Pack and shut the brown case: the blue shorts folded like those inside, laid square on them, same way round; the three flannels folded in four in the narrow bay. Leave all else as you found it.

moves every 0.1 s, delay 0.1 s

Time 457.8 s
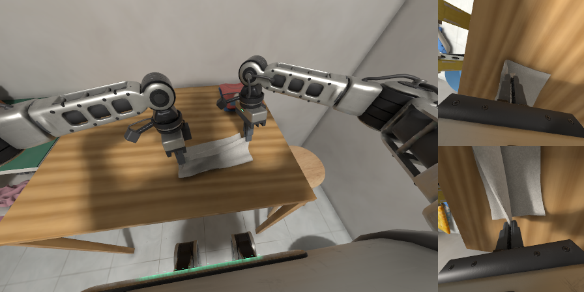C553 R525599335506598482469519593004e585546309 L471598312504599486468514594005e404545289 E492552

R503493491503500501500 L505496485505500502500
R502495493502500501500 L505499486504500502500
R503496494502500501500 L504500487504500502500
R502497495 L503501489503500501500
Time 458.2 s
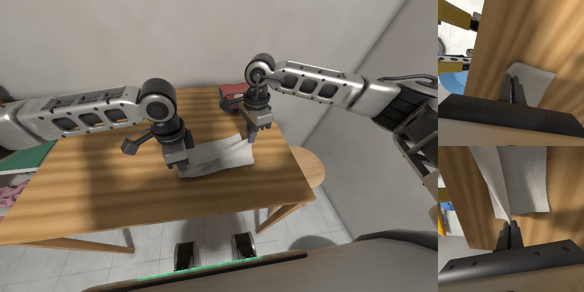C553 R527596331504599487468513594004e590545307 L474596305501600495468505595005e404544289 E492552

R499502502499500499500 L500504499499500500500
R497508511496500498500 L496508510494500498500
R496512515494500498500 L495510515491500497500
R496512514494500498500 L494510516491500497500
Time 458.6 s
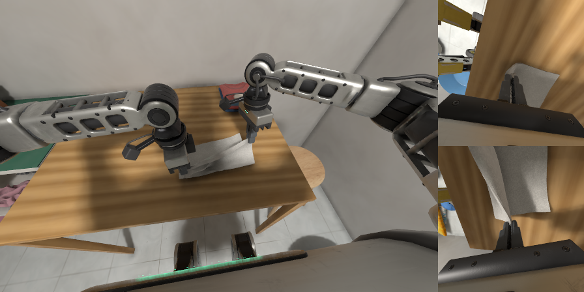C553 R526596331504599486468514594004e588545308 L474597303501600495468505595005e404545289 E492552

R496512514496500498500 L495511515493500498500
R495513514497500498500 L495513514494500498500
R496514513497500499500 L495514513494500498500
R496514513498499499500 L495513512494500498500
